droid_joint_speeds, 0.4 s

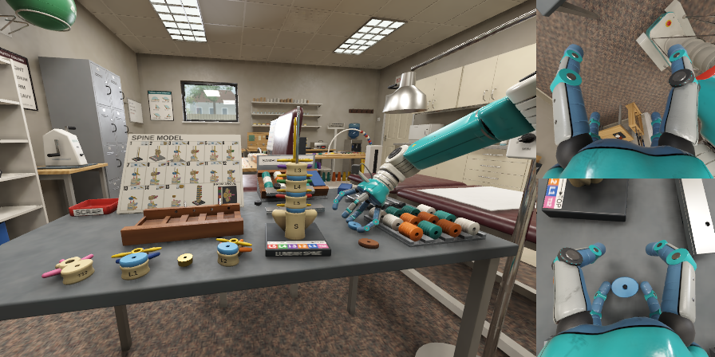R joints 66 73 -93 52 -18 64 -149, 538 -482 32, 26 64 -73, 46 -74 -48, 72, tips 0 -43 123, 43 0 123, 0 42 123, -43 0 123. L joints 97 77 -57 119 -62 104 -20, 361 259 308, 0 0 -100, 0 -100 0, 126, tips 0 73 123, 73 0 123, 0 -73 123, -73 0 123. Torso joints 342. Base. Head -27 11. Camera 161 -42 247, 88 -44 -19, -45 -89 0

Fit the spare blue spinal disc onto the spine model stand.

[0.00, 0.00, 0.00, -0.01, 0.00, 0.01, 0.00, 0.48, 0.000, 0.012, 0.000, -0.014, 0.000, 0.000, 0.000, -0.016, -0.001, 0.015, 0.000, 0.002, 0.00, 0.00, 0.00, 0.00, 0.00, 0.00, 0.00, 0.00, 0.000, 0.000, 0.000, 0.000, 0.000, 0.000, 0.000, 0.000, 0.000, 0.000, 0.000, 0.000, 0.000, 0.000, 0.000, 0.000, 0.00, 0.00]
